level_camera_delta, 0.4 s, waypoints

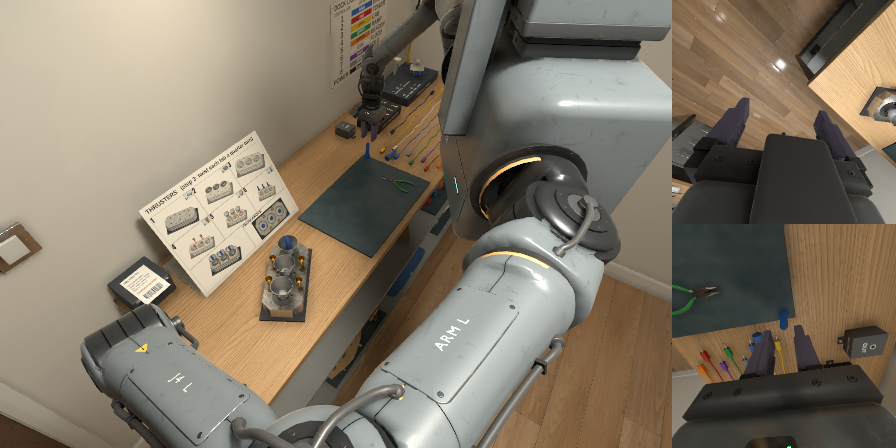R 126 841 1204, 0 100 0, -83 0 56, 30. L -220 682 171, 0 100 0, 7 0 100, 94. Base. Camera 951, 0 74 67, 100 0 0

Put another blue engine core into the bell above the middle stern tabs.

R499524499500501500500 L500500500 B500500500
